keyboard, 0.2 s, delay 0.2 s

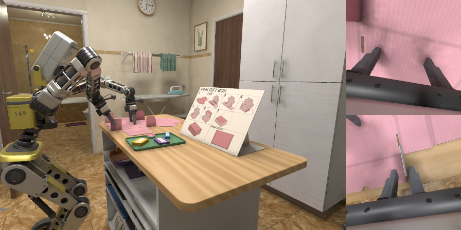R -360 267 1208, 44 87 22, 44 0 -90, 23. L -281 304 1409, 7 100 3, 44 0 -90, 90. Base. Camera 319, 0 18 98, 100 0 0

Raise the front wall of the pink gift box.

R> x23
